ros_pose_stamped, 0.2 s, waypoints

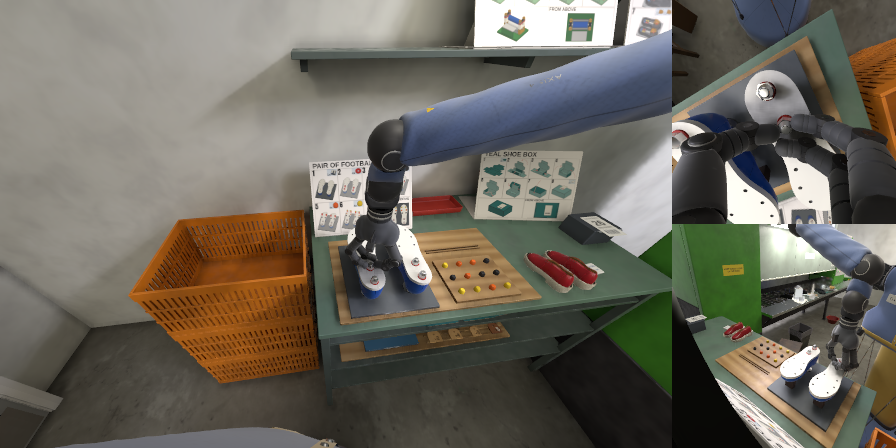R 569 90 133, -1 0 -100, 5 100 0, 3, tips 0 -16 159, 15 17 161, -15 1 154. Base. Camera 136 28 638, 72 29 -64, 37 -93 0
pose: {position: {x: 0.5694, y: 0.0903, z: 0.1329}, orientation: {x: -0.024, y: -1.000, z: -0.001, w: 0.003}}
gripper: {position: 0.0027}
thumb: {thumb_x: 0.0000, thumb_y: -0.0163, thumb_z: 0.1586}
index: {index_x: 0.0152, index_y: 0.0170, index_z: 0.1609}
middle: {middle_x: -0.0152, middle_y: 0.0007, middle_z: 0.1542}
base: {forward: 0.0000, left: 0.0000, turn_left: 0.000}

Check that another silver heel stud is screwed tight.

pose: {position: {x: 0.5692, y: 0.0913, z: 0.1319}, orientation: {x: -0.037, y: -0.999, z: 0.002, w: 0.002}}
gripper: {position: 0.0000}
thumb: {thumb_x: 0.0000, thumb_y: -0.0028, thumb_z: 0.1496}
index: {index_x: 0.0152, index_y: 0.0024, index_z: 0.1535}
middle: {middle_x: -0.0152, middle_y: 0.0004, middle_z: 0.1540}
base: {forward: 0.0004, left: -0.0005, turn_left: 0.001}
